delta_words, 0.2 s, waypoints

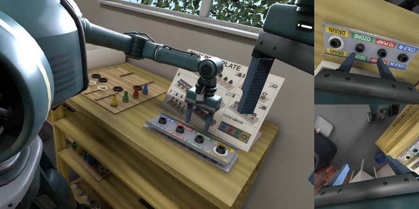R 148 116 193, 0 100 0, -21 0 98, 110. L 198 397 651, 1 100 1, -81 1 59, 64. Base. Camera 1341, 6 46 88, 99 -13 0

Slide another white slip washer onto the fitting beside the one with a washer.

R right 0 L left 80 away 70 tipleft 1 B500500500
